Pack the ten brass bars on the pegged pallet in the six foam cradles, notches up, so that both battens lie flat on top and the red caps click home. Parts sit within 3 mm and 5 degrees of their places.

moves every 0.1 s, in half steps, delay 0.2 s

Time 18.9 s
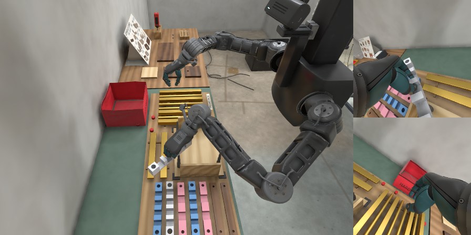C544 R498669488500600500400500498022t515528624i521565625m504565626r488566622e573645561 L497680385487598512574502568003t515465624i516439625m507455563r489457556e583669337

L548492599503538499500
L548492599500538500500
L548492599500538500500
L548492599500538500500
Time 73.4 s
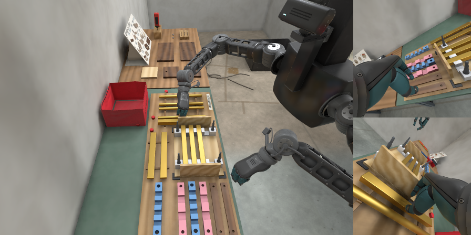C544 R510710466483598491501491400016t515525624i515569625m507544574r490540566e572650562 L561679352499600499596501527012t515472624i515434625m506456574r490460566e658654307

R501526498
R500520500
hold
hold
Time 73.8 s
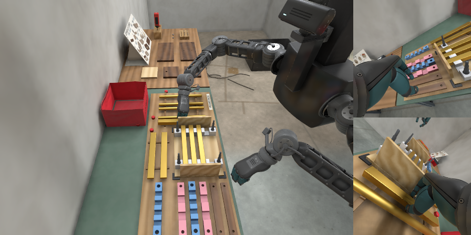C544 R511716466483598491501491400016t515525624i515569625m507544574r490540566e572653561 L561679352499600499596501527012t515472624i515434625m506456574r490460566e658654307

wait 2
Rt500504500i500495500
hold
Ri500495500
Rt500503500i500499500
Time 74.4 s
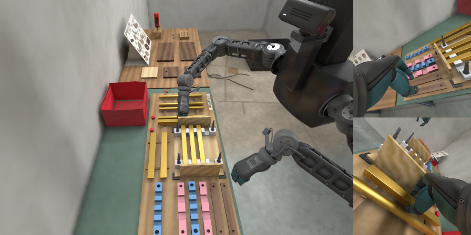C544 R510717466483598491501491400016t515525624i515569625m507544574r490540566e572653561 L561679352499600499596501527012t515472624i515434625m506456574r490460566e658654307

Rt500502500i501496499
Rt500506499i501491498m500500498r500500498
Rt501510497i502487496m500500497r500500497
hold
Rt501512497i502488497m500500497r500500497
Rm500500497r500500497
Rm500500497
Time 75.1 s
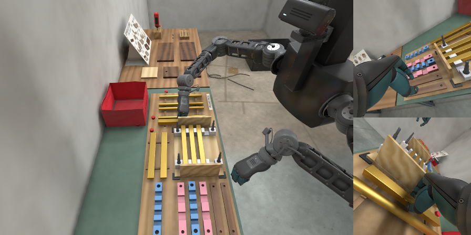C544 R510717466483598491501491400010t515528624i515564625m507544571r490540564e572653561 L561679352499600499596501527012t515472624i515434625m506456574r490460566e658654307

Rm500500497r500500497
hold
R500498500m500500497r500501497
R500486500
R500468500m500500497r500501498
